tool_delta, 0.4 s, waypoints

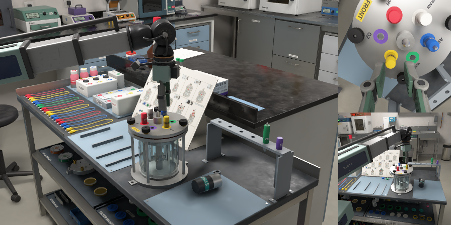R -23 451 1175, -1 100 0, 28 0 96, 28. Base. Camera 1501, -1 38 93, 100 2 0

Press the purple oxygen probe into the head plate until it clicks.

R500500500500500500500 B499431500
